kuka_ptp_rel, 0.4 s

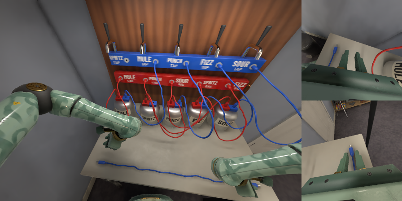R joints 71 59 -131 126 94 -137 60, 195 -440 52, -12 -79 -60, -99 15 1, 21. L joints 91 20 -121 112 123 -133 55, 363 214 122, 8 68 -73, 100 -6 5, 20. Torso joints 374. Base. Camera 136 -2 615, 72 -1 -69, -2 -100 0

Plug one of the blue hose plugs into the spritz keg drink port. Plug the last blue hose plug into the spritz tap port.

R: PTP_REL {A1 -0.27, A2 -0.11, A3 0.16, A4 -0.38, A5 -0.31, A6 0.35, A7 -0.41}
L: PTP_REL {A1 -8.13, A2 -8.83, A3 -10.33, A4 -1.67, A5 -1.73, A6 -0.46, A7 10.14}
SET_torso({t1 1.3})
